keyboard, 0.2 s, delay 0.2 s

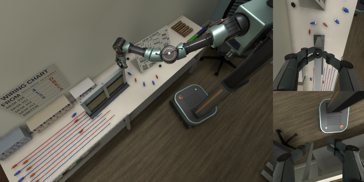R 891 1187 936, -1 100 -6, -89 -4 -46, 45, tips 0 -31 145, 12 30 146, -12 30 146. L -111 977 687, -2 100 2, 69 2 -72, 16, tips 0 17 145, 12 -16 146, -12 -17 146. Base. Camera 1271, 0 90 44, 100 0 0

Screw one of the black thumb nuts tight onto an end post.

L> e23 x15 thumb 0 1 1 index 0 -1 0 middle 0 -1 0
